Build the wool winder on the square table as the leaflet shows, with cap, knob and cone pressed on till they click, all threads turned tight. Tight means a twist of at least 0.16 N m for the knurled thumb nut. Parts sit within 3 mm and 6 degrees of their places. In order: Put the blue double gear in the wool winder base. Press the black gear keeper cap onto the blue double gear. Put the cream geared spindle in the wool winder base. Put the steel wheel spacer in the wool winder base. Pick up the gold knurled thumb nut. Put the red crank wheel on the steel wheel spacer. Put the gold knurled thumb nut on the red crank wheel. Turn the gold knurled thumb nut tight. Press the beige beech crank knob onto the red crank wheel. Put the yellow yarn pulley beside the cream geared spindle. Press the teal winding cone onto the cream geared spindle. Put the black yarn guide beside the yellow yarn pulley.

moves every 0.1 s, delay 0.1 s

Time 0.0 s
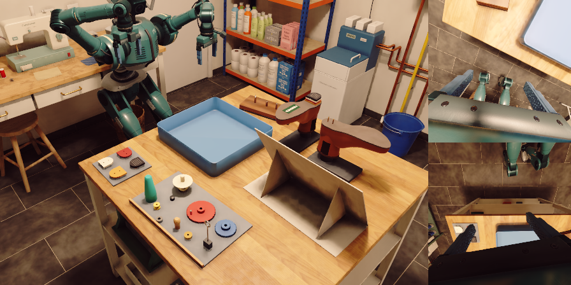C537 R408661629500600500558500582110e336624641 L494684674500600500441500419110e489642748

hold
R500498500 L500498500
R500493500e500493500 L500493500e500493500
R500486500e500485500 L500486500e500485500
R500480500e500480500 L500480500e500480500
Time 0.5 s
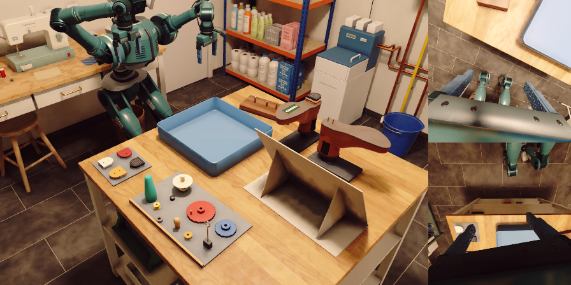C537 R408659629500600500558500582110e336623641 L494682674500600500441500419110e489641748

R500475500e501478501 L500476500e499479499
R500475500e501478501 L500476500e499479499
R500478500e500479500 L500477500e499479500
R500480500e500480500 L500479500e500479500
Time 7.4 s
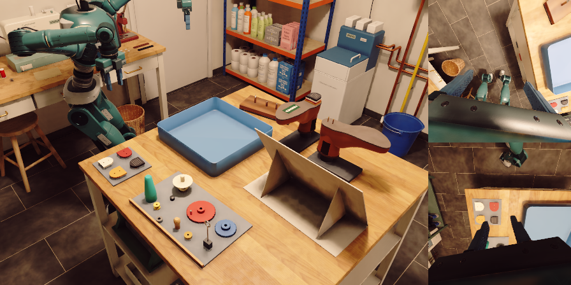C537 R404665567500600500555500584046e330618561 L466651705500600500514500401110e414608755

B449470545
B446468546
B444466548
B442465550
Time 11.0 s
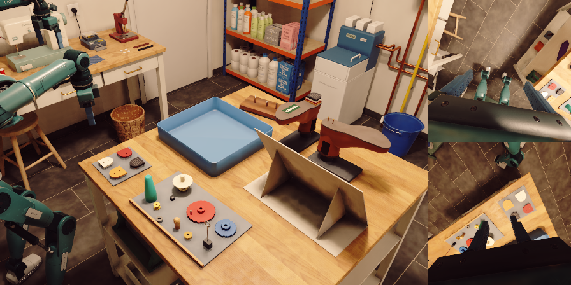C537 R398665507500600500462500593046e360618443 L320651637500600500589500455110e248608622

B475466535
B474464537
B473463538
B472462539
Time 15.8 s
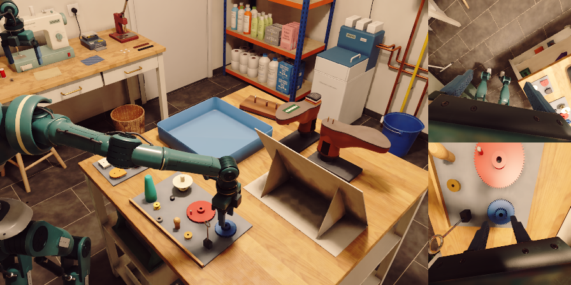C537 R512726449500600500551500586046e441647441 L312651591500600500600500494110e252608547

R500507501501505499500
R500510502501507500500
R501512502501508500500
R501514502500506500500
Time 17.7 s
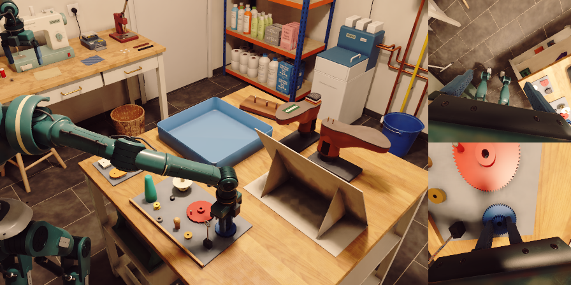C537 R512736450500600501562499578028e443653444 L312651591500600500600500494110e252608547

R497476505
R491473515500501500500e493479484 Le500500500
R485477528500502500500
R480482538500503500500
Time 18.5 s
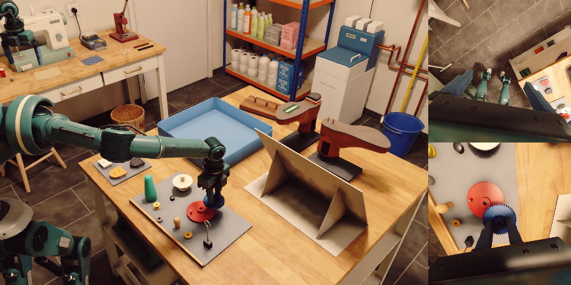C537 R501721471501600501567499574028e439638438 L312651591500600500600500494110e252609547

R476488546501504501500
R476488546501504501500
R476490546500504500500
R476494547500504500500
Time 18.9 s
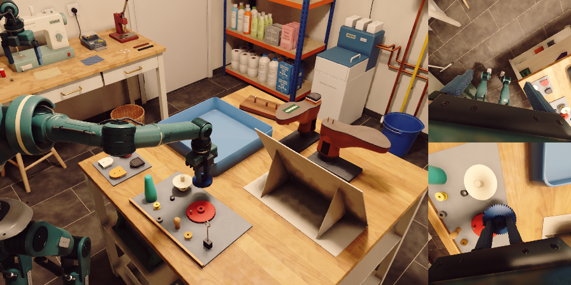C537 R490715491500600501571499570028e440635441 L312651591500600500600500494110e252609547

R475497547501504500500
R476499547501504500500
R476500547500504500500e510513525
R475501547500504500500
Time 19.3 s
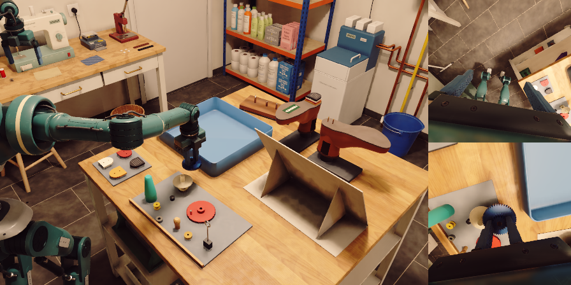C537 R480713512501600501575499566028e444636449 L312651591500600500600500494110e252609547

R475500548501504500500
R475501547501504500500
R476501547500504500500
R476500547500504500500
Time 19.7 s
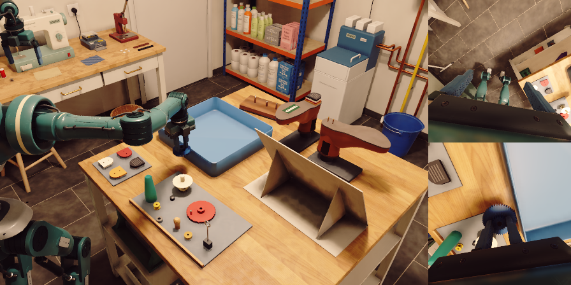C537 R469714533501600501579499561028e448643462 L312651591500600500600500494110e252608547

R475500547501504500500
R475500547501504500500
R476501547500504500500
R476500547500504500500
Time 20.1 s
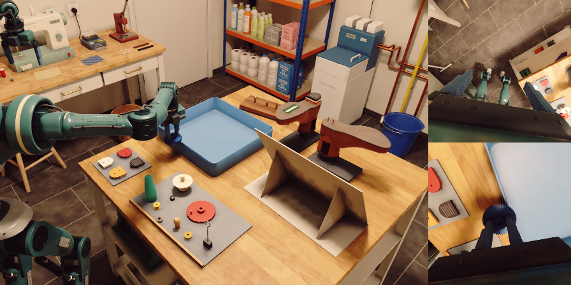C537 R458714553500600501583499556028e448650479 L312651591500600500600500494110e252608547

R475500547501504500500
R475500547501504500500e487509544
R475500547500504500500
R476500547500504499500
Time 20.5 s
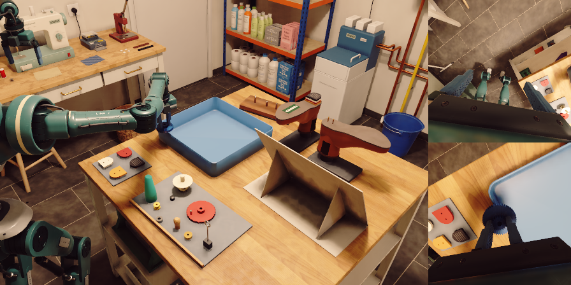C537 R448714574500600501586500551028e444656499 L312651591500600500600500494110e252609547

R476500544501504499500
R479500538501503500500
R485500529501502500500
R492501516
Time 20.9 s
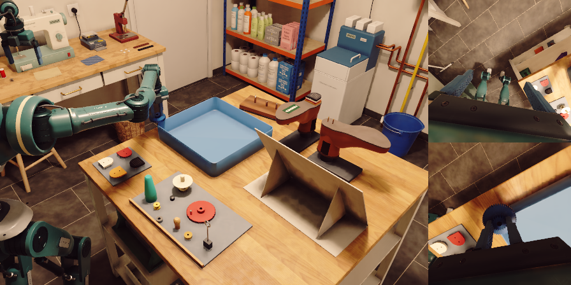C537 R438714593500600501589499546028e434658518 L312651591500600500600500494110e252609547

hold
R500499500
hold
R500500500
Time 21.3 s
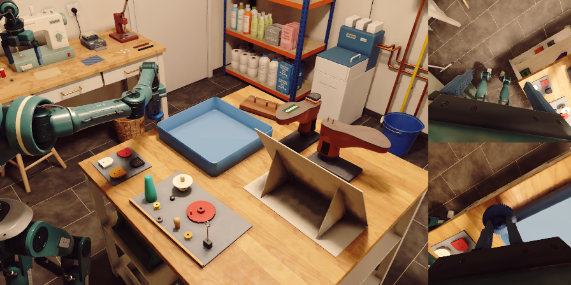C537 R436714597500600502589499545028e431658522 L312651591500600500600500494110e252609547

B502502498
B504505494
B506508489
R500500500499501500500 B508511485
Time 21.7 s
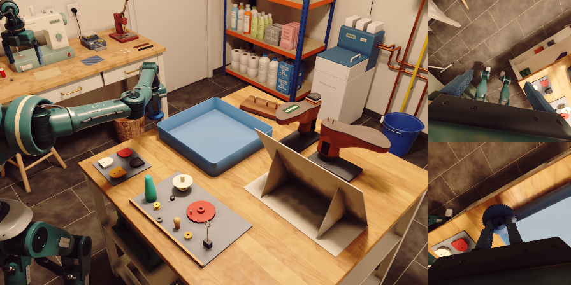C537 R436714597500600502590499544028e431658522 L313651592500600500600500492110e252609548

B511514481
R499499501500500500500 B514517477
R499500501 B517520473
R500500500 B519523469
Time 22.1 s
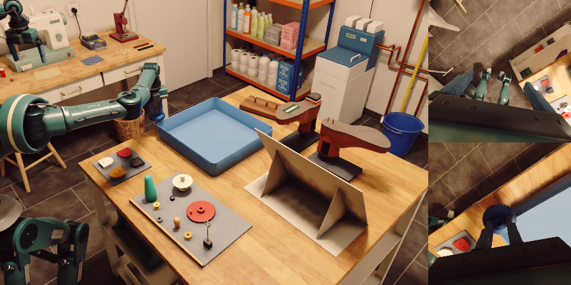C537 R438714595500600501593499538028e428658520 L314651598500600500599500486110e251609557

B520526465
B522528462
B524529460
B526531457
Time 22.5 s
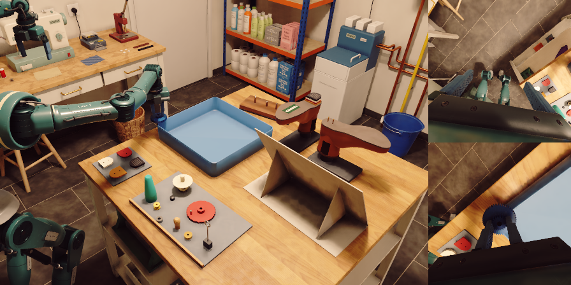C537 R440714590500600501596499527028e423658517 L318651607500600500597500475110e251609572

B528533454
B529534452
B530535451
B530536450
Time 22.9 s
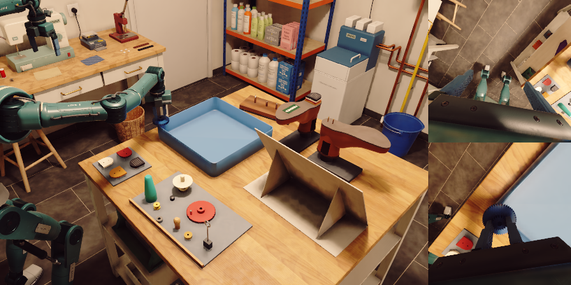C537 R443714585501600501599499513028e416658515 L325651618500600500592500462110e253609593

B531537449
B531538448
B531538448
B531537449
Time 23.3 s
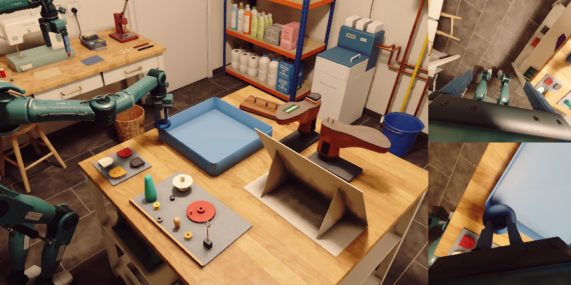C537 R446714578501600501600499498028e408658513 L333651630500600500585500448110e259609616

B531536449
B531536450
B530535451
B528534453
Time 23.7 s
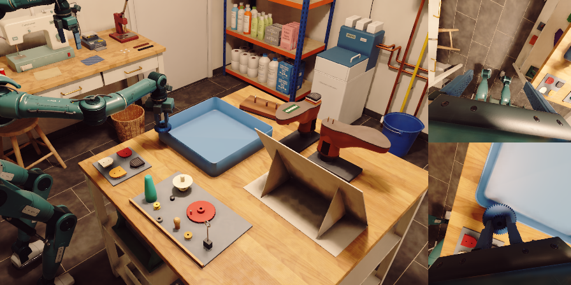C537 R447714571501600501598499482028e399658513 L344651639500600500576500435110e268609638

B527533455
B526531458
B524529460
B522527463
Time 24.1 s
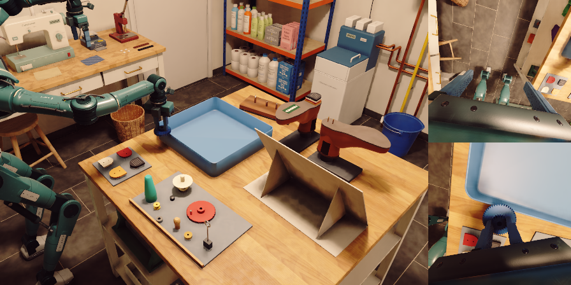C537 R447714565501600501595499469028e392658514 L354651647500600500567500426110e279609655

B520524466
B517522470
B515519474
B513517478
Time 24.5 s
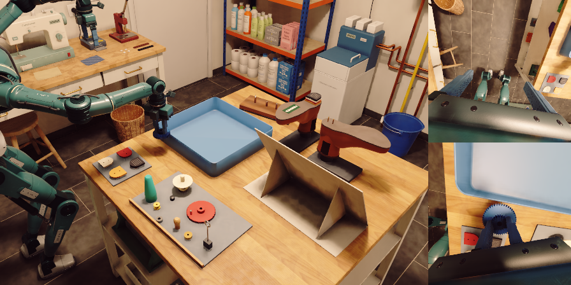C537 R446714560501600501592499460028e386658515 L363651651500600500559500419110e289609668

B511514482
B508510486
B506507490
B503504494
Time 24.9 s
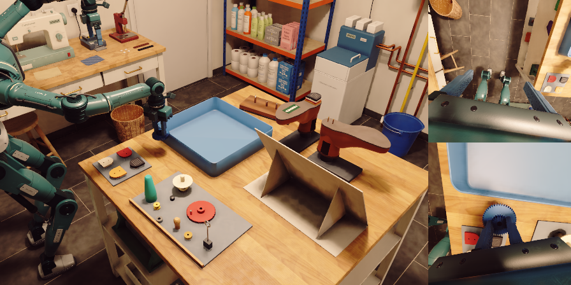C537 R446714558501600500589499455028e383658516 L367651653500600500555500416110e295609674

B502501498
B505501500
B512502499
B519503498
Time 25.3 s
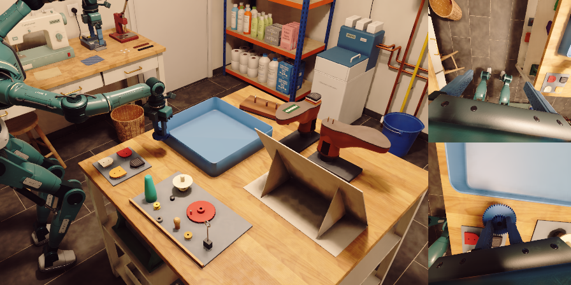C537 R447714558501600501589499454028e383658517 L368650653500600501554500416110e297609676

B525504497
B531506497
B537507496
B543508495
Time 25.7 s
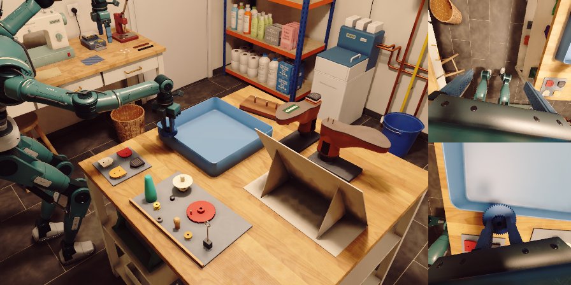C537 R455714565501600501589499454028e390658523 L378650661500600500553500415110e305609682

B548508495
B553509495
B557509494
B561510493
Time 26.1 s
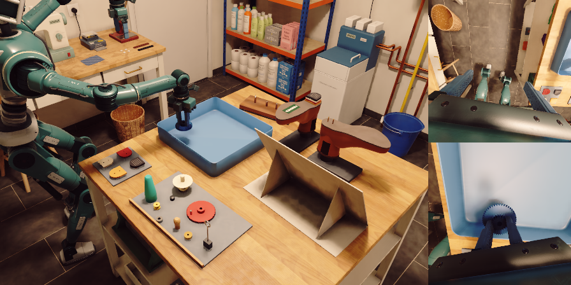C537 R471714577501600501588499452028e405658535 L395651674500600500552500415110e322609696

B564511493
B566511493
B568511493
B570511493
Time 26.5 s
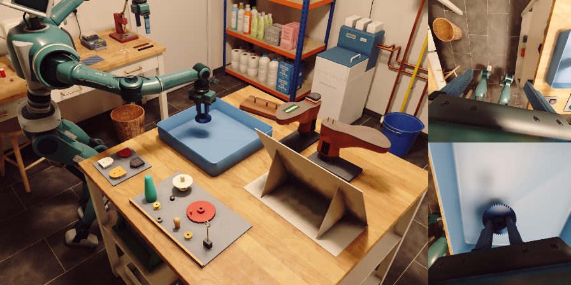C537 R493714592501600500587499450028e425658552 L419651691500600500550500414110e346609714

B571512493
B571512492
B570512492
B569512493
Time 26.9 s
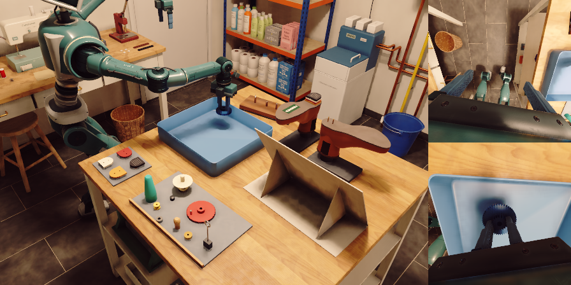C537 R516714608501600500586499448028e448658569 L445651709500600500548500412110e372609734

B568511493
B566511493
B563510493
B560510494
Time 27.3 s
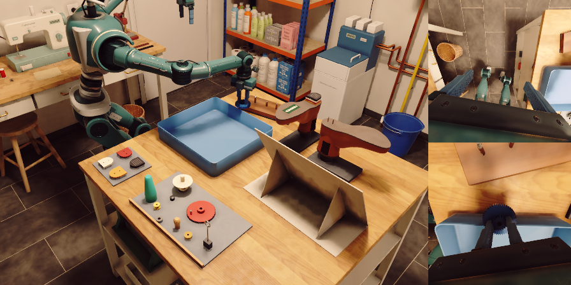C537 R539714623501600500585499447028e470658586 L470651725500600500546500411110e398609752

B556509494
B551509494
B546508495
B541507496
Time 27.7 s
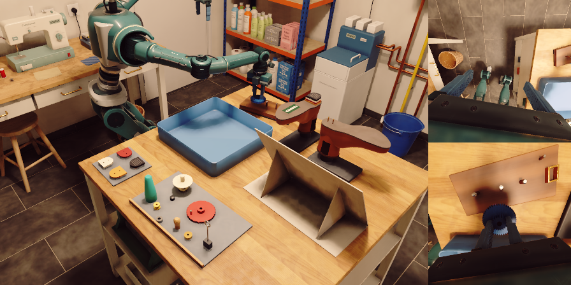C537 R558714634501600500584499445028e488658599 L490651738500600500545500411110e420609766

B536506496
B530505497
B524504498
B517503498
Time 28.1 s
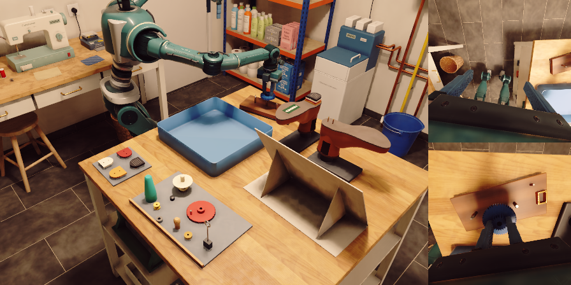C537 R570714642501600500583499444028e501658608 L503651746500600500544500410110e434609776

B510502498
hold
hold
hold
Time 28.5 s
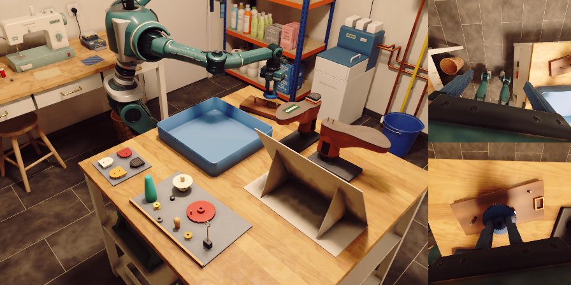C537 R572714643501600500583499444028e505658610 L506651748500600500543500410110e439609778

hold
hold
hold
hold
R495505501
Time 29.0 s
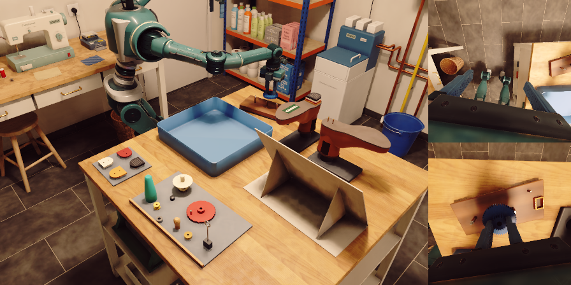C537 R572714643501600500583499444028e504658610 L506651747500600500543500410110e438609778

R491510502
R491514502
R493516502
R496516501
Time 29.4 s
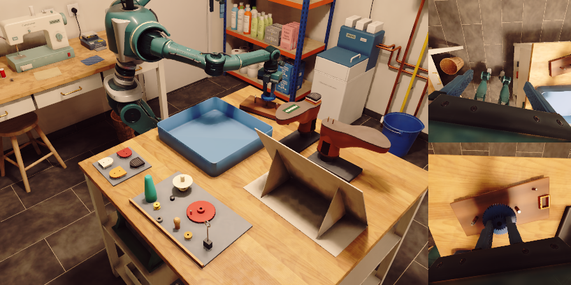C537 R569718644501600500583499444028e503660608 L506651747500600500543500410110e438609778

R499514500
R500510500
R500507500
R500504500
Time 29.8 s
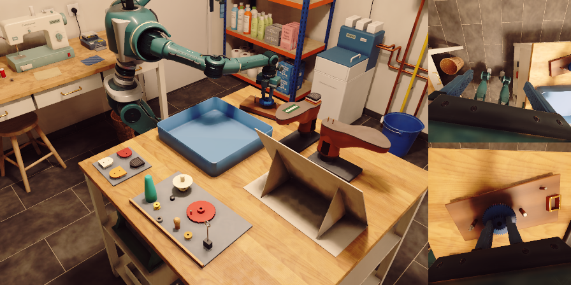C537 R569724644501600500583499444028e503662608 L506651747500600500543500410110e438609778

hold
hold
R499502499
R499501499
R500501499
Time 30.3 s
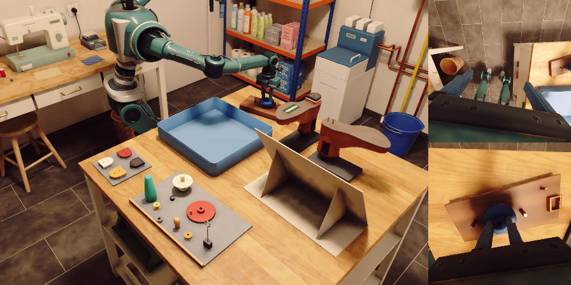C537 R569724644501600500583499444028e503662608 L506651747500600500543500410110e438609778

hold
R501501500
R501502501
R500502501
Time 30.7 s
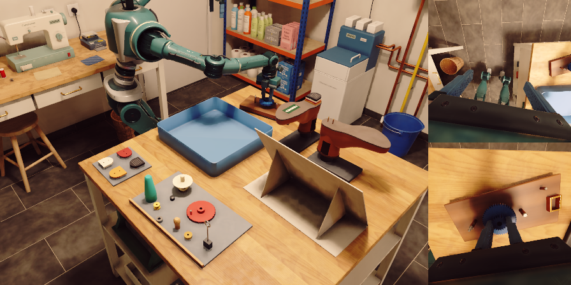C537 R569724644501600500583499444028e503662608 L506651747500600500543500410110e438609778

R499501501
R498499501
R498499500
hold
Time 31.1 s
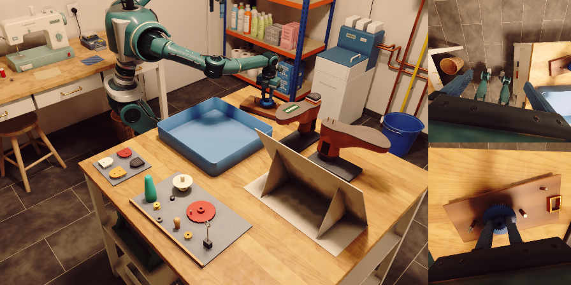C537 R569725644502600500583499444028e503663608 L506651747500600500543500410110e438609778

R498499499
R499500500
R499501500
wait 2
R499505500
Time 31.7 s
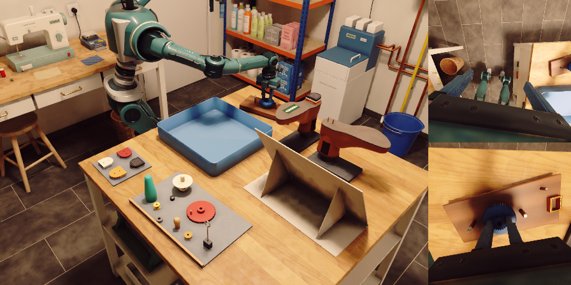C537 R569725644502600500583499444028e503663608 L506651747500600500543500410110e438609778

R499510500
R500511500
R500509500500500501511
R500505500
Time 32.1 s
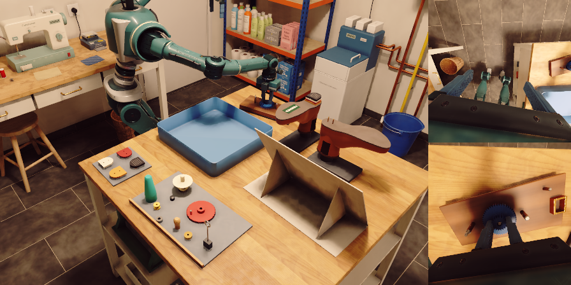C537 R569728644501600500583499444028e503664608 L506651747500600500543500410110e438609778

hold
hold
R500498500
R500487499
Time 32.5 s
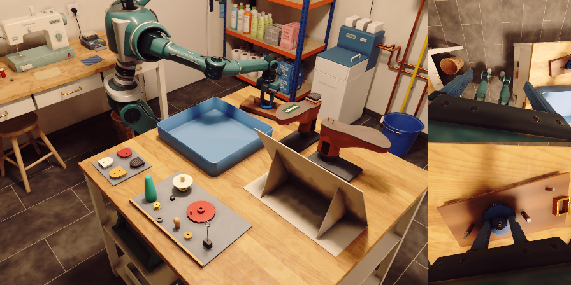C537 R569730644501600500583500444039e503664609 L506651747500600500543500410110e438609778

R499475495500500500497
R495474483500501500500
R491480470500502500500
R488487457500503500500
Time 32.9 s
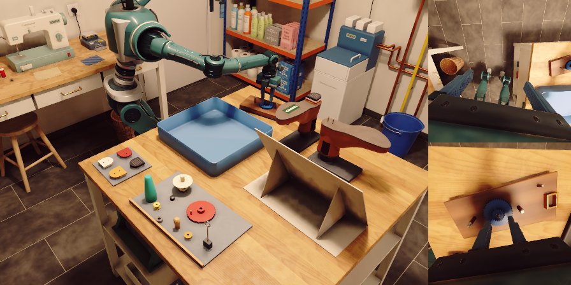C537 R568721641501600500582499443036e502661605 L506651748500600500543500410110e438609778

R485493450500503500500
R484496447500503500500
R484496447500503501500
R484496447500503501500
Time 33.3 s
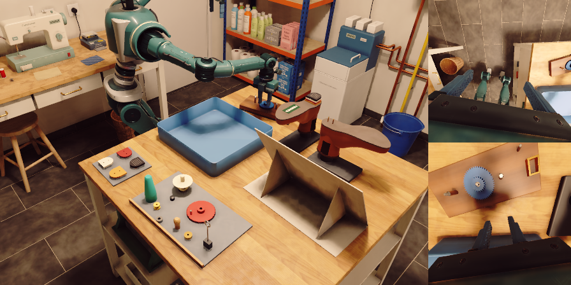C537 R562717620502600500580499440036e493658590 L506651747500600500543500410110e438609778

R485497448500503500500
R487498456500502500500
R490500466500502500500
R495500481
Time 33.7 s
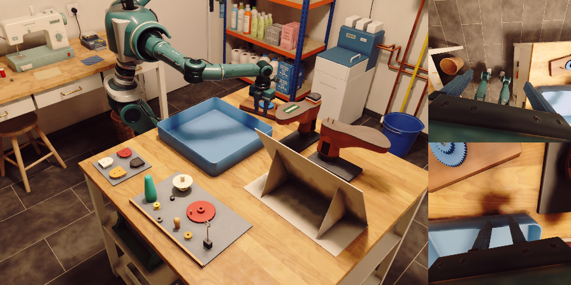C537 R555716598501600500577499437036e482654579 L506651747500600500543500410110e438609778

R498500494
hold
hold
B499500499
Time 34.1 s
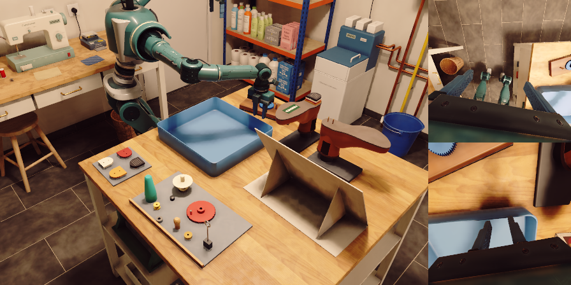C537 R554716593501600500577499436036e480653577 L506651747500600500543500410110e438609778

R500500500 B492497495
B481492487
B467487477
B456484469
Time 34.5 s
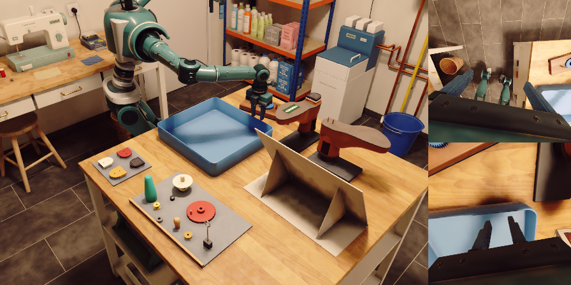C537 R550716588501600500575499434036e476653573 L505651743500600500542500409110e437609775

B448481464
B445480461
B446481462
B450482465
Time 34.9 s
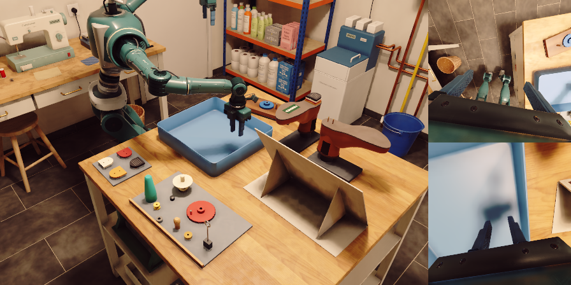C537 R522716556501600500568499427036e447653549 L494651715500600500532500405110e431609754

B459485471
B470489478
R501500501500500501500 B484494488
hold
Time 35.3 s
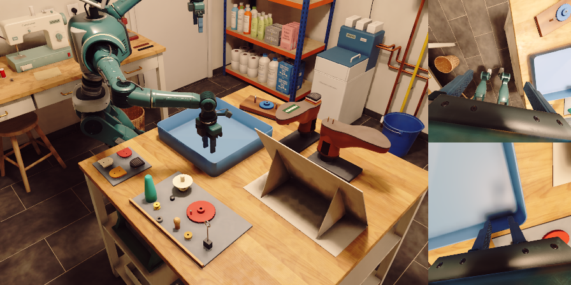C537 R495716531502600500561499421036e421653531 L482650691501600501523500403110e423609736

hold
hold
hold
hold
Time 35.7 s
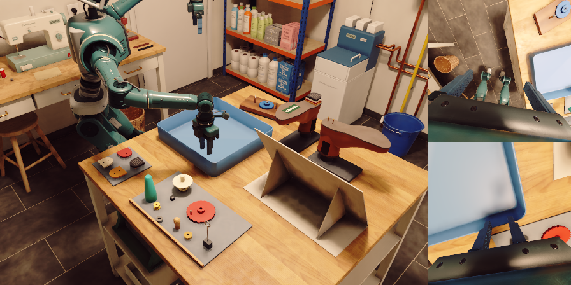C537 R494716530501600500561500420036e419653530 L482651691500600500523500403110e422609735

hold
hold
R492500489500501500500
R483500477500502500500
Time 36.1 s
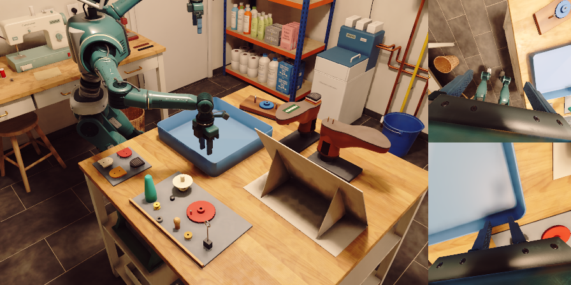C537 R494716529501600500561500420036e419653530 L482651690500600500523500403110e422609735

R476499466500503500500
R471499460500504500500
R469500456500504500500
R468500455500504500500
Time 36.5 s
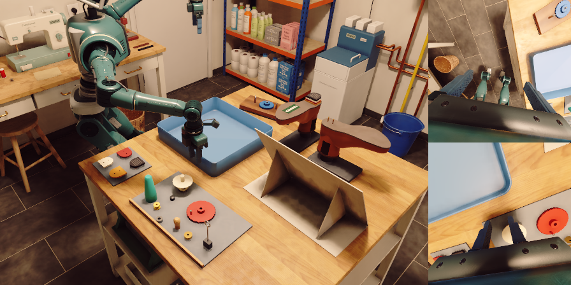C537 R483716514501600500556500417036e411649526 L482651690500600500523500403110e422609735

R468500455500504500500
R468502457500504500500
R472510461500504500500
R476518467500503501500
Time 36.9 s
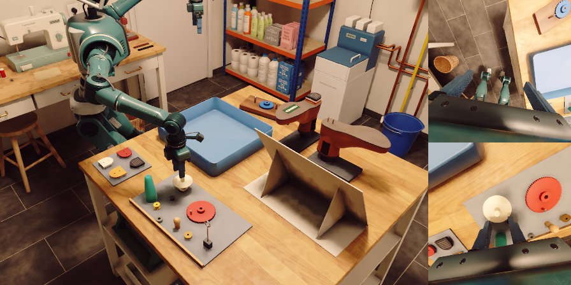C537 R469717495501600500551499414036e402645524 L482651690500600500523500403110e422609735

R484521478
R492519488500501500500
R497511495
R499504499
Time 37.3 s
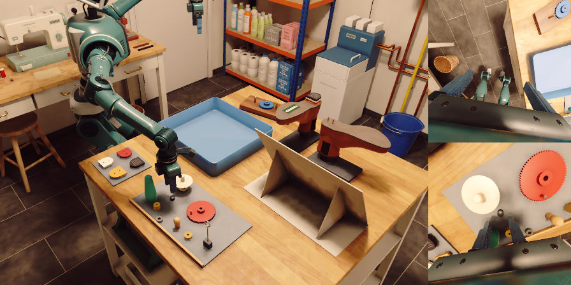C537 R463725486501600500549500413036e403646524 L482651690500600500523500403110e422609735

hold
hold
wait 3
R501500501
hold
